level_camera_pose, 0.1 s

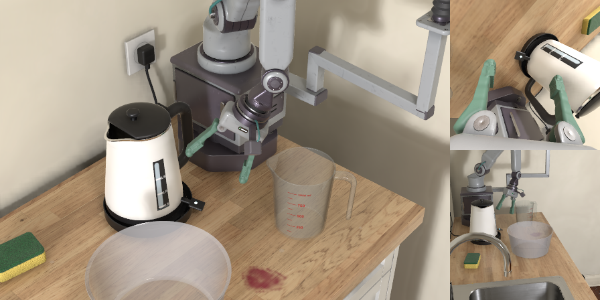R -18 872 1128, -47 88 2, -87 -47 13, 100. Camera 1924, 0 60 80, 100 1 0
R496718532453588502413453513100

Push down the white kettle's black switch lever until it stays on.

done
